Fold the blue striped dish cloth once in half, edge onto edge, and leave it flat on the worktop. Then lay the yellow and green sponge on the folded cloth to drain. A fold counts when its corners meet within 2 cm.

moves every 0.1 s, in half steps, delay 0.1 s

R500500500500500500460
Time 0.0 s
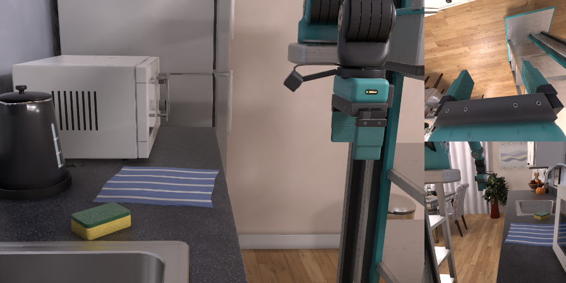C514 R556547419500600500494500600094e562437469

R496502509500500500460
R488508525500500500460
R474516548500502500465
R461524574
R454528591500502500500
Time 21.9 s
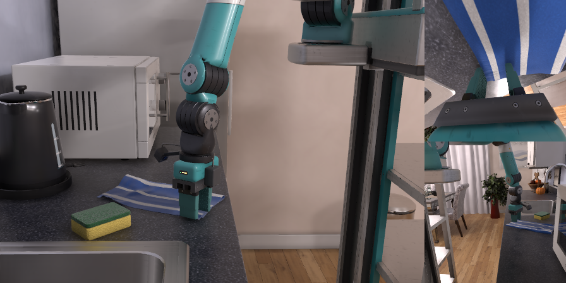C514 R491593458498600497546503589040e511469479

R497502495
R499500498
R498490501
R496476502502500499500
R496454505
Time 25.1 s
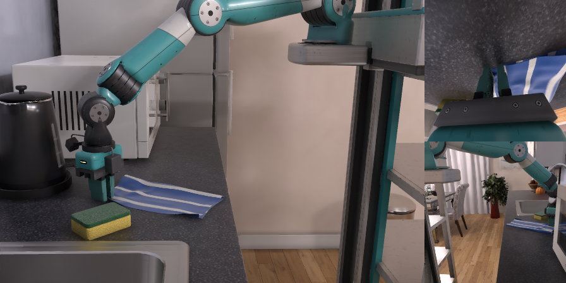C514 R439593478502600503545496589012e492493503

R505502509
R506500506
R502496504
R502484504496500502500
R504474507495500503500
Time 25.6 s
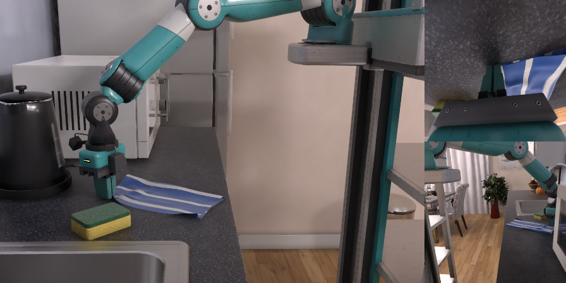C514 R440593480502600503545496589002e491490503

R508476519495500503500
R509490525
R505506518
R501516502
R498514496
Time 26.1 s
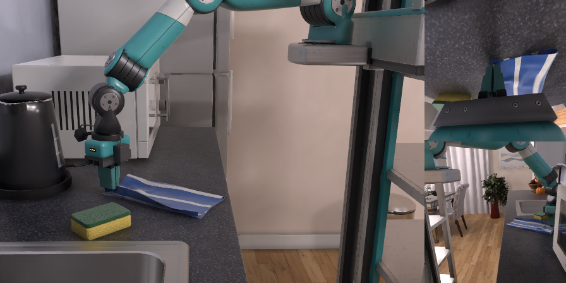C514 R441589484500600500545500589002e490482506

R498504496500500500516
R497498495
R498492492500500500515
R499480494
R500466500
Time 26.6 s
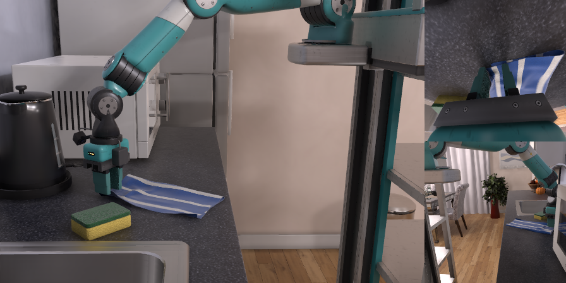C514 R441590483500600500545500589029e490484505

R500454509
R501448513
R502460517
R502478517
R502492512
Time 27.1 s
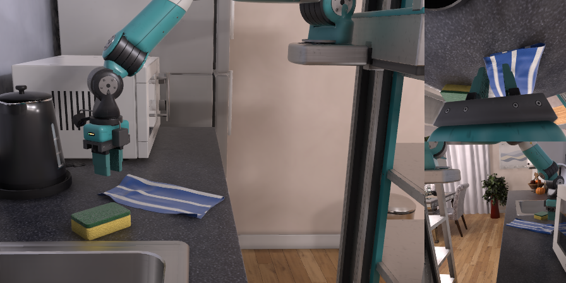C514 R441580485500600500545500589029e490473507

hold
hold
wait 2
R501500490500492500540
R504500477499480503540
R507500455498464505540
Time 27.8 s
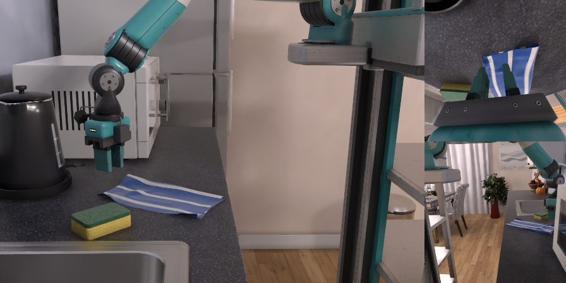C514 R442579486500600500543500590035e490471507

R510498440499452507537
R511498428499444507500
R511498424499440507500
R512500423498440508500
R514500422498438508500
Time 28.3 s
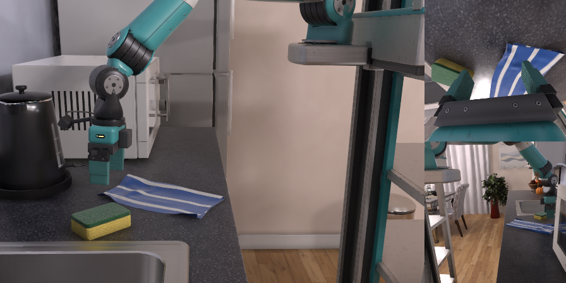C514 R444578470494600498500502600094e495473498

R512498425499440507500
R512498425499440507500
R512500425498442508500
R511500432498446508500
R509498450498460505500
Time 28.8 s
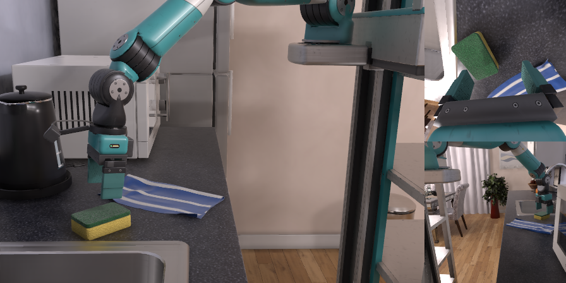C514 R447578449490599492446502584094e500478489

R507498467500474504500
R503500485499488503500
hold
R498500501
R500500500500500500500
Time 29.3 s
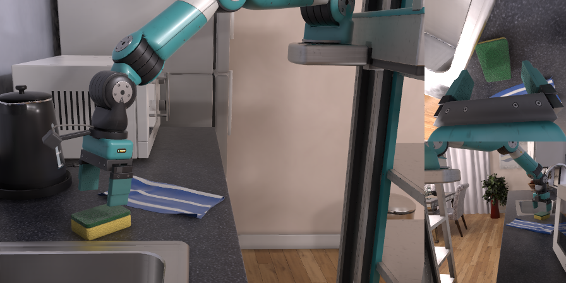C514 R449578442489599489429500571094e502481487

R500500500
hold
hold
R499514498
R498528496
R496542497
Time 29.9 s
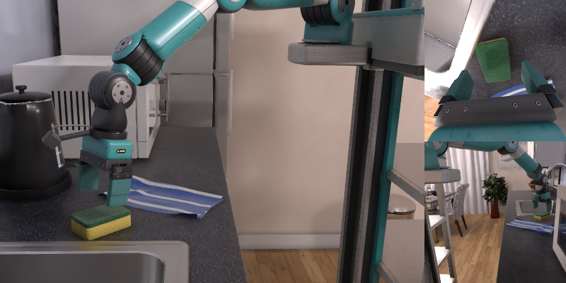C514 R449579441489599489429500571094e502482486

R496546497
R496546497
R498536496
R498520496
hold
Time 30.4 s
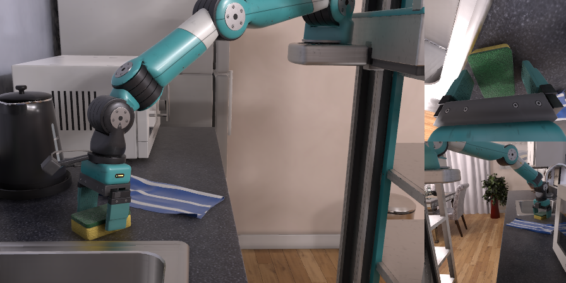C514 R448590440489599489429500571094e503496487

hold
R500500500500500500460
R500500500500500500460
R501500502500500500460
R501500502500500500476
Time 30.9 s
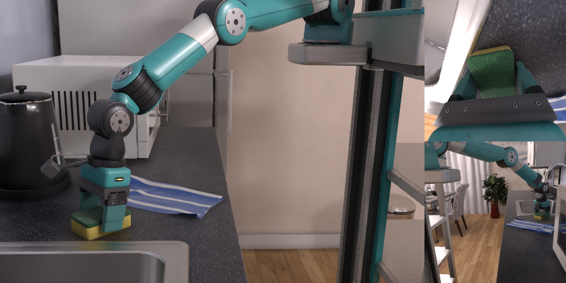C514 R448591440489599489429500571062e503497487

hold
hold
R500498500
R500486500
R501472502
R508456514
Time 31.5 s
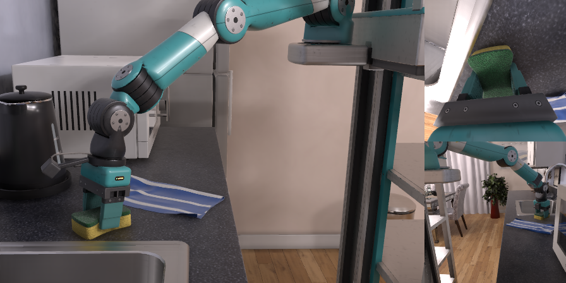C514 R448590440489599489429500571050e503496487

R518450529
R519458531
R515472524
R509486513
hold
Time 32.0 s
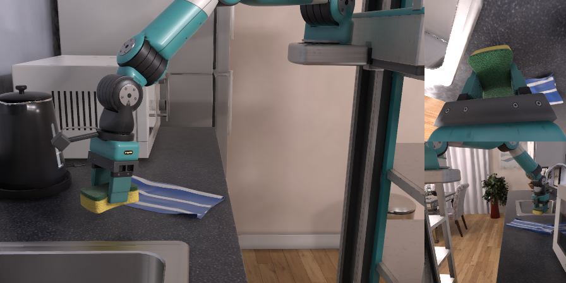C514 R451579446489599489429500571050e501477488

hold
hold
R507502512500496500500
R516502530500492500500
R532500553500486500500
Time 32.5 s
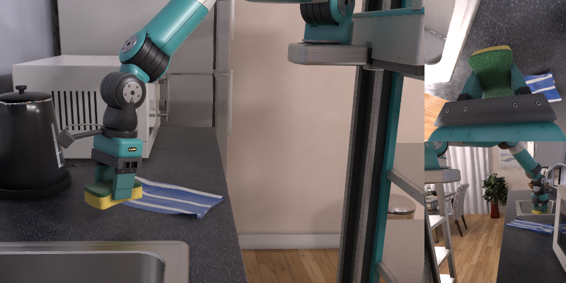C514 R453579448489599489428500569050e501475488

R544500572500482500500
R553502585500478500500
R556502590500476500500
R552504583502476499500
R543510570502478499500
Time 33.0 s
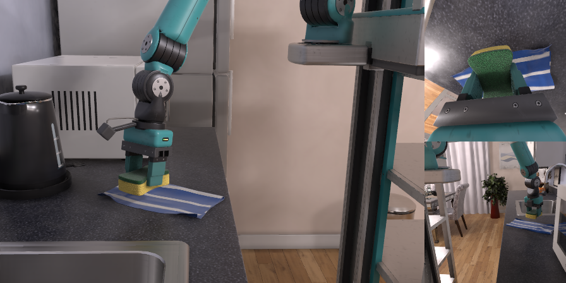C514 R465579469491599486416500554050e499462495

R530516550500486500500
R522524536
R514532522
R509536513
R505532509
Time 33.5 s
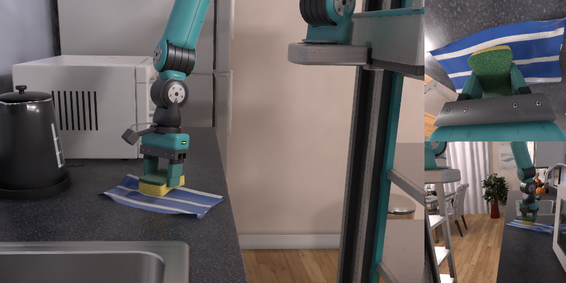C514 R472585480492599486412500547050e496461500

R504528507502500499530
R502516504
R501504502500500500500
R500498500
R500498500
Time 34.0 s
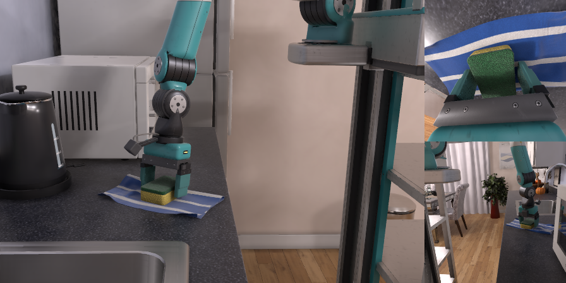C514 R472590481493599486412500547080e495466500

R500488500
R501472502
R502450504
R503436505
R503420505
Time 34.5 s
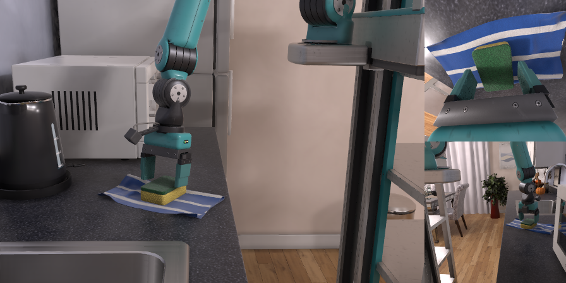C514 R473583482492599486412500547080e496460501

R503414505
R502412504
R502416504
R501436502
R500462500
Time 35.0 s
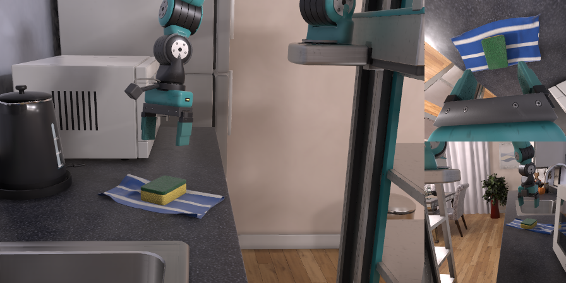C514 R473560483492599486412500547080e503440506

R500484500
R500494500
hold
hold
hold
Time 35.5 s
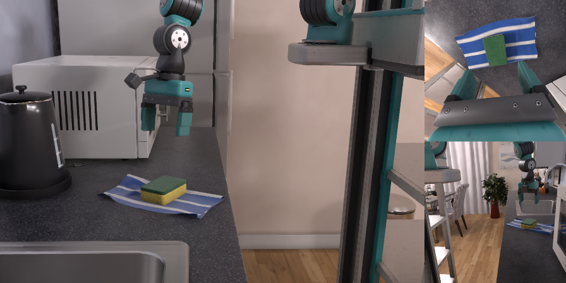C514 R473557483492599486412500547080e505436507

hold
hold
hold
hold
hold
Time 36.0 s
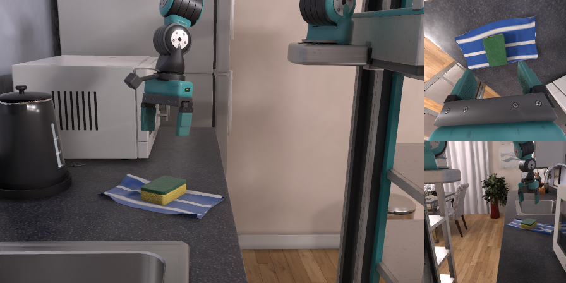C514 R473557483492599486412500547080e505436507

done
